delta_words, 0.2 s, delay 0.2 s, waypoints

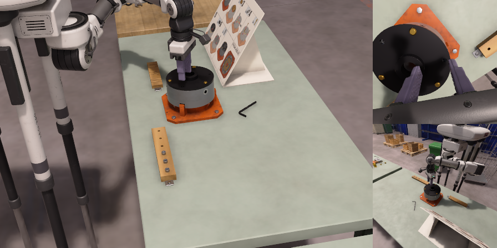R -56 820 1551, 0 100 0, -34 0 -94, 46. Base. Camera 976, -3 55 84, 100 6 0

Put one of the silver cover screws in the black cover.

R left 25 down 25 near 90 ccw 15 close 20 B500500500
